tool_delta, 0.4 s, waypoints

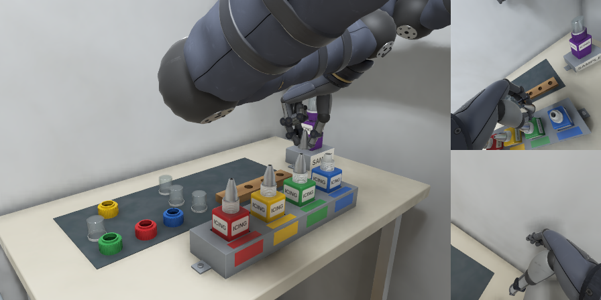R 35 60 957, 0 100 0, -70 0 72, 96, tips 15 -12 123, 21 106 124, 4 106 125, -13 107 122, -28 104 102. L 151 228 694, -1 100 0, 74 1 -67, 10, tips 15 -34 124, 24 -60 125, 6 -59 125, -10 -43 56, -22 -42 51. Camera 374, 0 34 94, 100 0 0

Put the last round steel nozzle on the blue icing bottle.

R500500500 L539530506499500506490t500489497i498504499m500507497r499500501l500500500
